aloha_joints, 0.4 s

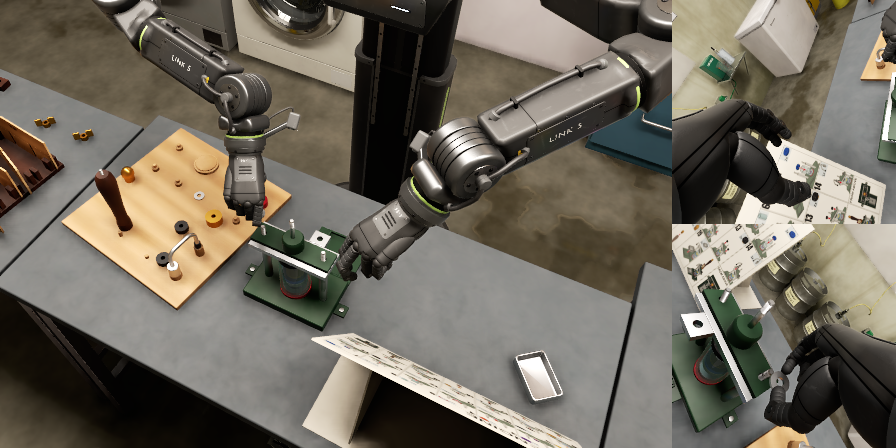R joints 67 36 -90 114 36 -63 59, 479 -32 187, 0 0 -100, 88 47 0, 8, tips 14 24 91, 15 52 92, 5 38 54, -9 35 48, -18 34 44. L joints 114 54 -123 101 99 -37 3, 559 205 321, 0 0 -100, -76 64 0, 50, tips 12 -8 104, 20 -70 106, 5 -71 105, -8 -34 56, -18 -33 50. Torso joints 805. Base. Camera 964 340 985, -53 -25 -81, -45 89 2
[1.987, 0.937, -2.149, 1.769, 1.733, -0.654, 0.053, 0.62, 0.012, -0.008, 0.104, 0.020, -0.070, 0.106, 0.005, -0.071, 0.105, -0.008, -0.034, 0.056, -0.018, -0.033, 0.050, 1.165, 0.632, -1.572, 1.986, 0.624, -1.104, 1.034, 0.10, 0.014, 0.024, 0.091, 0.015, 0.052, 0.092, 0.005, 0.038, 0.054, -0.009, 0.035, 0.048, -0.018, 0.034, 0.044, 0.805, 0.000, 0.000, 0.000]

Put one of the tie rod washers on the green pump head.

[1.986, 0.938, -2.148, 1.769, 1.734, -0.654, 0.052, 0.62, 0.013, -0.008, 0.104, 0.020, -0.070, 0.106, 0.005, -0.071, 0.105, -0.008, -0.034, 0.056, -0.017, -0.032, 0.049, 1.157, 0.587, -1.576, 1.917, 0.628, -1.066, 0.999, 0.00, 0.015, 0.028, 0.089, 0.016, 0.047, 0.090, 0.005, 0.037, 0.055, -0.009, 0.035, 0.049, -0.018, 0.034, 0.044, 0.805, 0.000, 0.000, 0.000]
